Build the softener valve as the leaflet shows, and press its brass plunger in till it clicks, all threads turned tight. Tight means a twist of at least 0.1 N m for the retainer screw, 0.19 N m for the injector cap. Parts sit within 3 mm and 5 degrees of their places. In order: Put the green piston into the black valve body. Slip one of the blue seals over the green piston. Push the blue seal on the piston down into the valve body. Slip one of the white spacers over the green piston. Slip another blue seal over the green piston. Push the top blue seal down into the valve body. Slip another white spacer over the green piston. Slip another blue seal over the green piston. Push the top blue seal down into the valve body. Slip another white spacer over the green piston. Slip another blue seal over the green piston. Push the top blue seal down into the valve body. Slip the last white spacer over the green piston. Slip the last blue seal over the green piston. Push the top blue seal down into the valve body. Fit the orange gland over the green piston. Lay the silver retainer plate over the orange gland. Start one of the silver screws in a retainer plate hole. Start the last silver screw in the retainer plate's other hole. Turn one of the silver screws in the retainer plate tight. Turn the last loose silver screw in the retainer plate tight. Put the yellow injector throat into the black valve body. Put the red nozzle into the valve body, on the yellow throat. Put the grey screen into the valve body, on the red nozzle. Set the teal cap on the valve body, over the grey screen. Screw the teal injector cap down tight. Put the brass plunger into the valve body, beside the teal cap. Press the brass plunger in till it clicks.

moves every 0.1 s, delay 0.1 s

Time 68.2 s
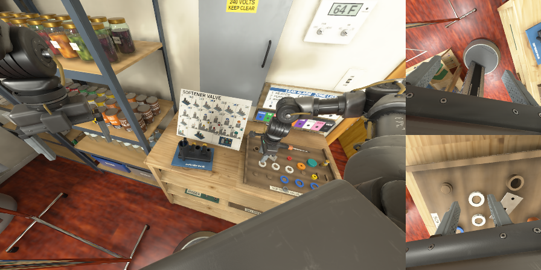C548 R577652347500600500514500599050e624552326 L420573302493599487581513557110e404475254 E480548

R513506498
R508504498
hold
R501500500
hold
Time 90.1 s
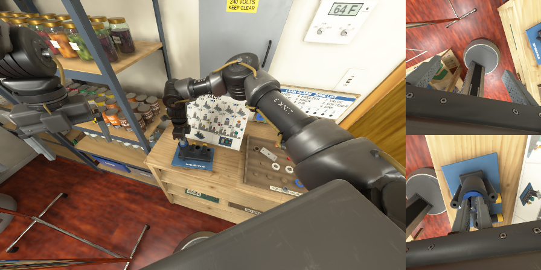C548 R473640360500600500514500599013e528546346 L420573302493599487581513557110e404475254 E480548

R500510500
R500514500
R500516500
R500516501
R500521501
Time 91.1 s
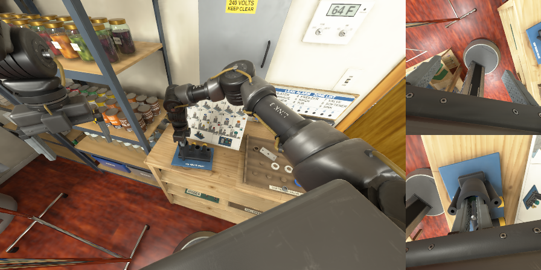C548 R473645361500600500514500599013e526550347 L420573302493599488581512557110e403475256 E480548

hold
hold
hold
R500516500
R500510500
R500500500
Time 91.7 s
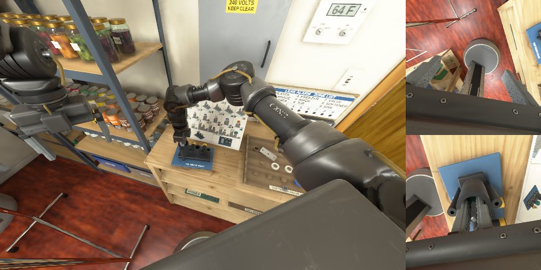C548 R473646361500600500514500599013e526551347 L420573302493599488581512557110e404475255 E480548

R501487500
R501467500
R506454498e512467501
R523464496501502500500e527472505
R543482494500504500500e546485510
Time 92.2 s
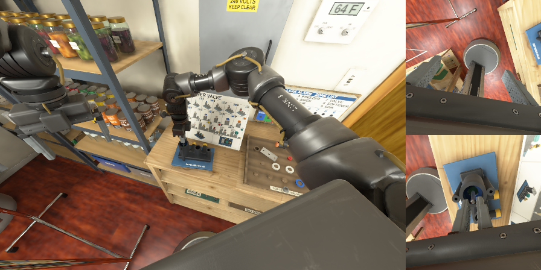C548 R475632360499600500514500599013e530542346 L420573302493599487581513557110e404474254 E480548

R554495494499506500500e556495511
R558501494499506500537e558498508
R558503493500505500500e556499504
R556502491500505500500e556501501
R555503490499506499500e554501498
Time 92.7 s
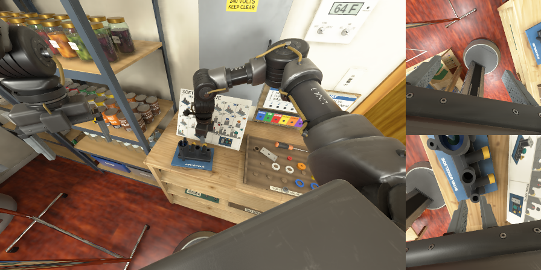C548 R503630356499600501524500597030e556538350 L420573302493599487581513557110e404474253 E480548

R556504491499506499500e552501494
R556507492500505499500
R556508493500505500500
R556511492500505500500
R555513491499506500500
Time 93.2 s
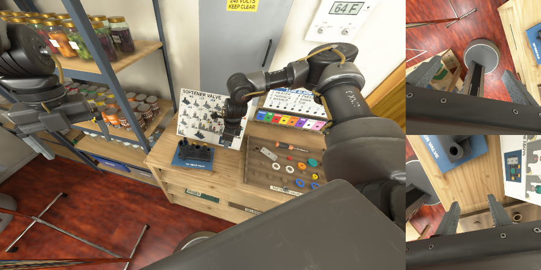C548 R532633352499600500533500594050e585539347 L420572302494599487581513557110e404474253 E480548

R554515491500506499500
R553516491500506499500e546510478
R553517491500505500500e545509474
R554517491500505500500
R554518491500505500500
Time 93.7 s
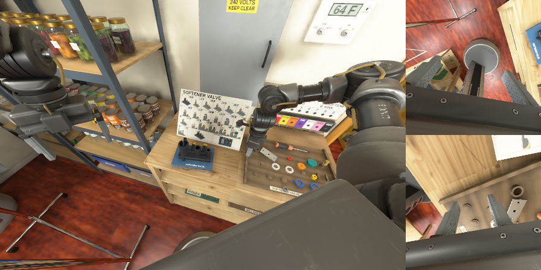C548 R560642348500600500543500590050e611546336 L420573302494599487581512557110e404474254 E480548

R553517491500505500500
R551517492500505500500
R548516492500505499500
R543514493500505499500
R537512494500504499500
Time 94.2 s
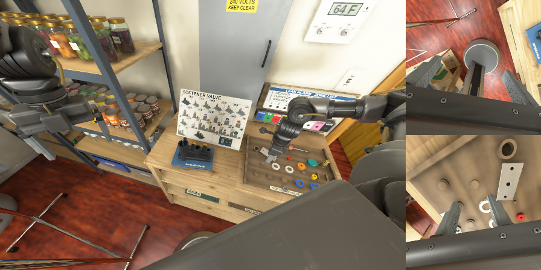C548 R586650344500600500550500586050e631552318 L420573302493599487581513557110e404475254 E480548

R530509495500503500500
R523507496500503500500
R515505497
R509503498
R504501500
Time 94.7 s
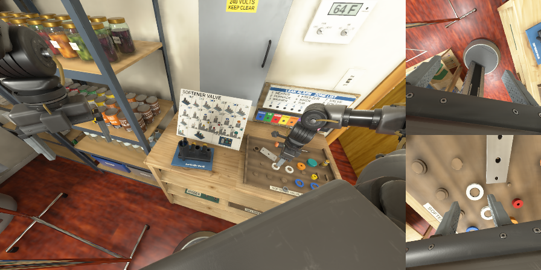C548 R599654342500600500555500584050e639555308 L420573302493599487581513557110e404475254 E480548

hold
hold
hold
R500503500500501500500
R500508500
R500516500500502500500
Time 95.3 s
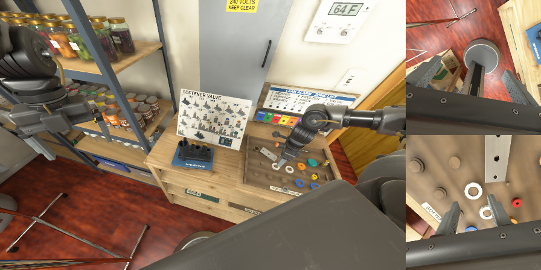C548 R600655342500600500555500584050e639555307 L420573302493599487581513557110e404475254 E480548

R500521500500503500500
R499521500
R500519500501502500500
R500515500
R500511500
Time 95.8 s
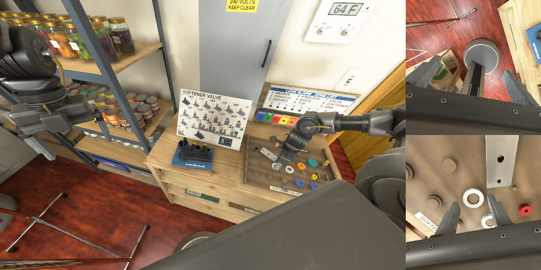C548 R600664342500600500558500581050e637557311 L420573302493599487581513557110e404475254 E480548

R499508500500500500500
R500505500
hold
R500500500
hold
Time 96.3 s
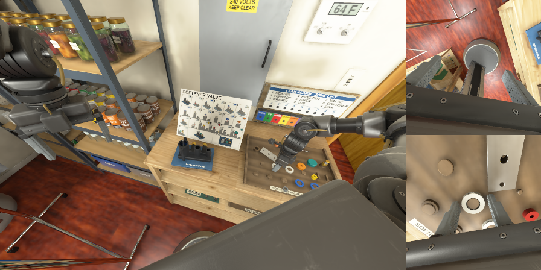C548 R600668342500600500558500581050e636559312 L420573302493599487581513557110e404475254 E480548

hold
R500500500500500500494
hold
R500500500500500500494
R500500500500500500494
hold
R500500500500500500494
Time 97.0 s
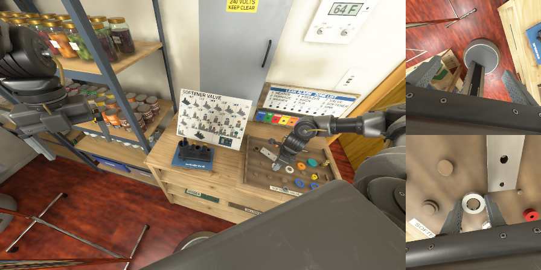C548 R600668342500600500558500581039e636559312 L420573302493599487581513557110e404475254 E480548

hold
R500500500500500500494
R500498500
R500494500
R499487500
R498479499
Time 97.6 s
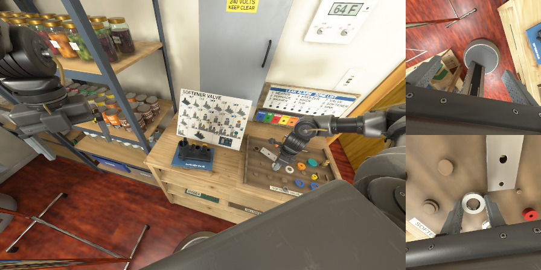C548 R600667342500600500558500581038e636558312 L420573302493599487581513557110e404475254 E480548

R492471500500498500500
R480465503500496500500
R467464506500495500500
R455469508499494500500
R449475508499494500500
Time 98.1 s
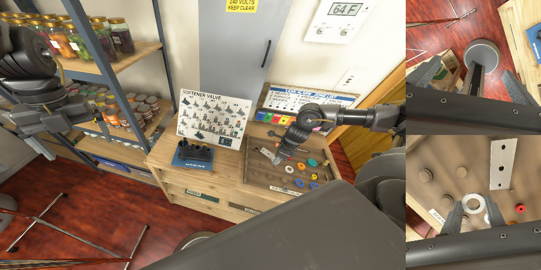C548 R592652343500600501555500584038e636555312 L420573302493599487581513557110e404475254 E480548

R446480508500494500500
R446483509500494500500
R445483509500494500500
R445483508500494500500e452483536
R445482508500494500500e449476533
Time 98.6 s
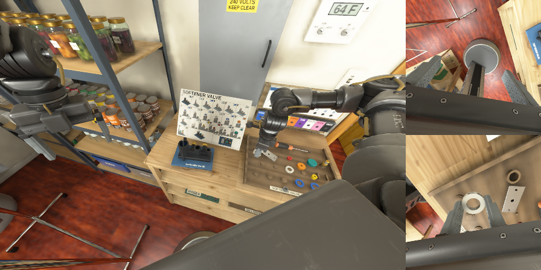C548 R565642347500600500546500589038e618550331 L420573302493599487581513557110e404475254 E480548

R446483508500494500500e450479528
R446484508500494500500e450485524
R445486508500494501500e447483520
R445488508500494501500e445480516
R445491509500494500500
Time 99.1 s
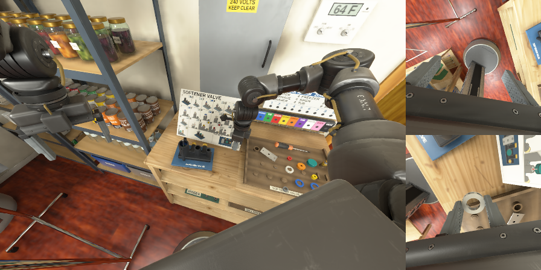C548 R537633351500600500536500593038e592540345 L420573302493599487581513557110e404475254 E480548

R443493509500494500500
R443496508500494500500
R443498508500494501500
R446499507500494501500
R450500506500494500500e450499499
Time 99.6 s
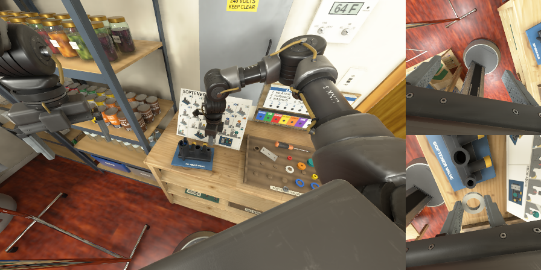C548 R508630356500600500525500597038e563536350 L420572302493599487581513557110e404474254 E480548

R455500506501495500500e455499497
R460499506501496500500e460500495
R467500505500497501500e468503495
R473500504500497501500e474502495
R478500503e477501495
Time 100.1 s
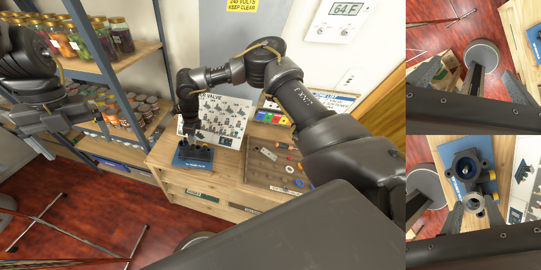C548 R485630359500600500517500599038e540537348 L420573302493599487581513557110e404474254 E480548

R482502502501498500500
R485503502
R486505502
R489508502
R493512501
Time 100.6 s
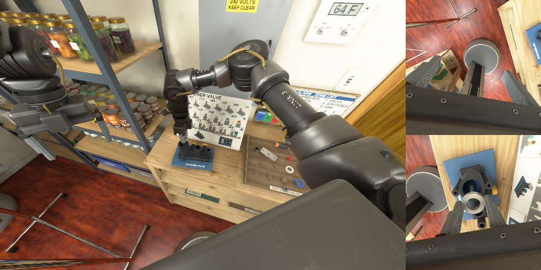C548 R475631360500600500514500599038e530539346 L420573302493599487581513557110e404475254 E480548

R498514500
R500515500
R501513500
R500509500
R500505500
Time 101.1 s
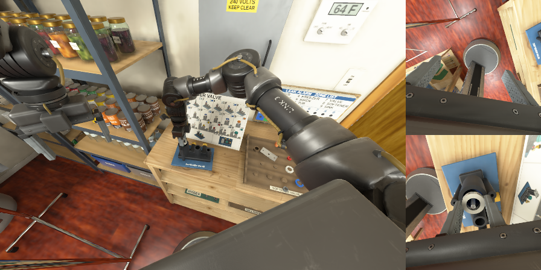C548 R473638360500600500514500599038e527544345 L420573302493599487581513557110e404475254 E480548

hold
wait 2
R500500499
hold
R499502500
R500503500
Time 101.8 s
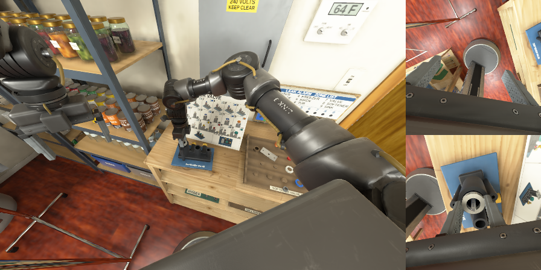C548 R473640360500600500514500599038e527545346 L420573302493599487581513557110e404475254 E480548

R500503500
R500503500
hold
hold
hold
R500500500500500500510
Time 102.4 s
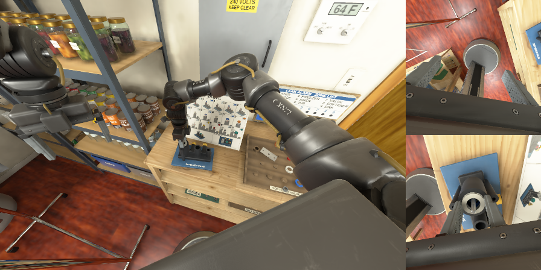C548 R473641360500600500514500599038e527546346 L420573302493599487581513557110e404475254 E480548

hold
hold
hold
R500498499
R500494499
R500488500
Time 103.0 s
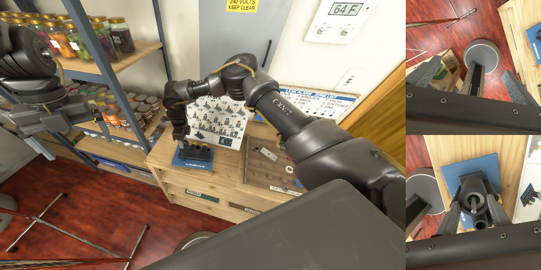C548 R473641360500600500514500599048e527546345 L420573302493599487581513557110e404475254 E480548

R501481500
R509477499
R522477497
R536483495e538484508
R548493493e546487508
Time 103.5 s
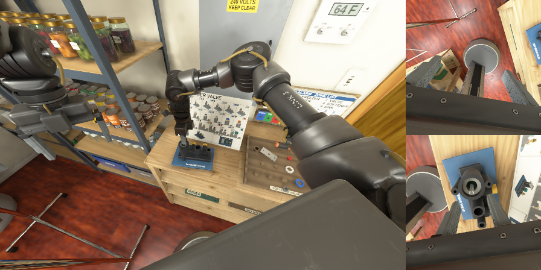C548 R479631359500600501514499599048e533539347 L420573302494599487581512557110e404475254 E480548

R555500493
R556502493
R555502492499500500503
R554502491
R555503491
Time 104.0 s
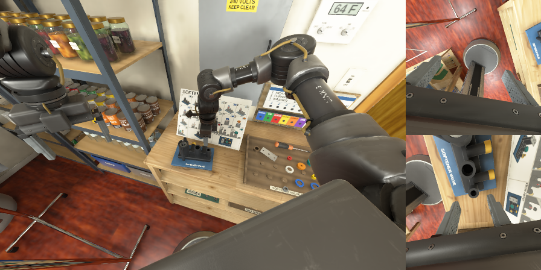C548 R507630356499600500514500599048e559536350 L420573302493599487581513557110e404475254 E480548

R555504492e552501493
R555506492500500499503e550500490
R554507491500500499503
R554508490500500500503
R553509490
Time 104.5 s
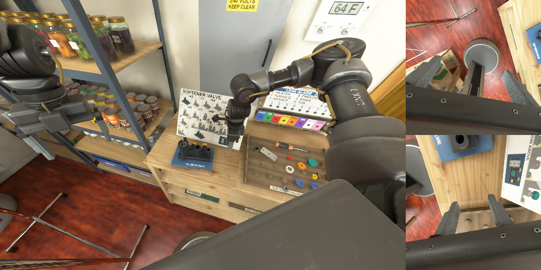C548 R535633351500600500514500599051e587537346 L420572302493599487581513557110e404474254 E480548

R553511490
R553512490
R553513489499500499500e546510473
R552513488e542509471
R551512487e544511466
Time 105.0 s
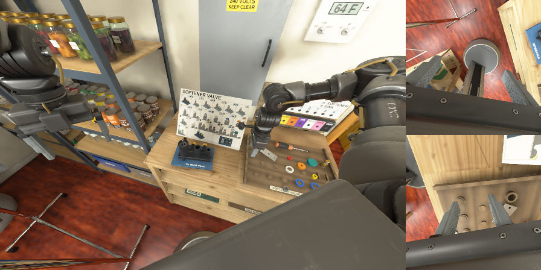C548 R563639346500600500514500599051e613543334 L420573302493599487581513557110e404475254 E480548

R552512485e544514461
R551512483e540514459
R550513481e538515456
R549513478e536518452
R549512476e532517448
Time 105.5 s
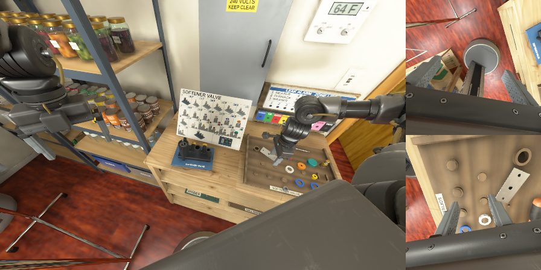C548 R589646338500600500514500599051e635550314 L420573302493599487581513557110e404474254 E480548

R545511475
R543512474
R538511475e519508455
R533509477
R526507480
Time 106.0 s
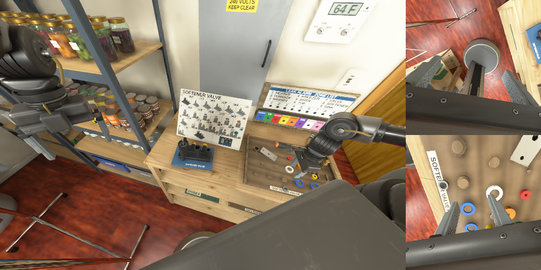C548 R611652325500600500514500599051e649557288 L420573302493599487581513557110e404475254 E480548

R519505485e507499476
R514504488e504498483
R509502492e502499490
R505501496e501500494
Re501498498
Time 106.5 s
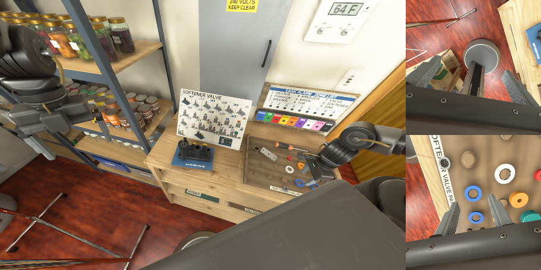C548 R620654318500600500514500599051e652557276 L420573302493599487581513557110e404475254 E480548

hold
hold
hold
R500504500
R501508500
R501514499
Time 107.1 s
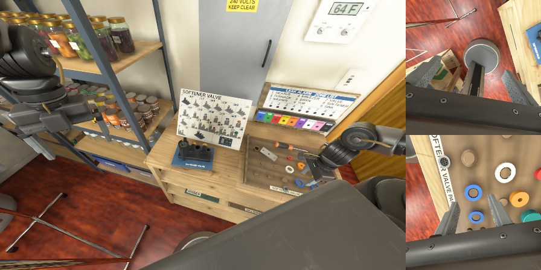C548 R620654318500600500514500599051e652557276 L420573302493599487581513557110e404474254 E480548

R501518499
R501519500
R501517500
R500514500
R500510499
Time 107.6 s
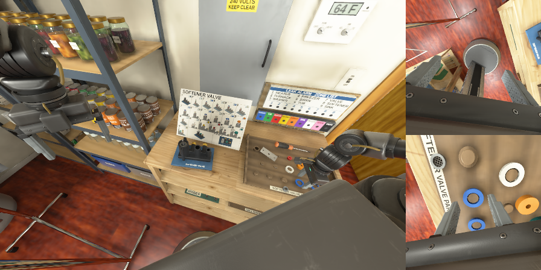C548 R621663318500600500514500599051e651557280 L420573302493599487581513557110e404474254 E480548

R499507500
R499504500e499497506
R500502500
hold
hold
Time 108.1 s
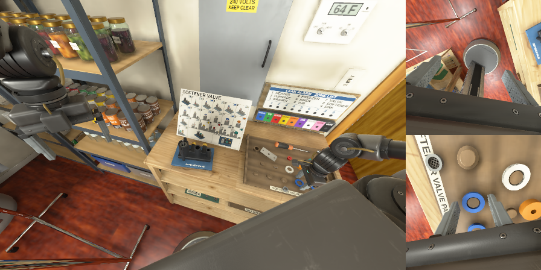C548 R621667318500600500514500599051e650556283 L420573302493599487581513557110e404475254 E480548

hold
R499500500500500500494
hold
hold
R500499500500500500494
hold
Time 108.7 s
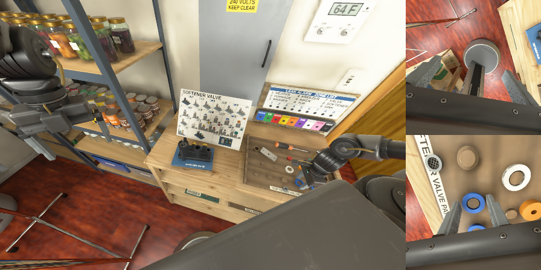C548 R621667318500600500514500599039e650556283 L420573302493599487581513557110e404475254 E480548

R500500500500500500494
hold
R500500500500500500494
R500497500
R500494499
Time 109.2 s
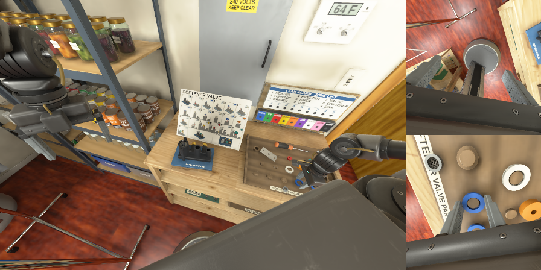C548 R621667318500600500514500599038e650556283 L420573302493599487581513557110e404475254 E480548

R499487500
R498478501
R491471507
R479468516
R468471525
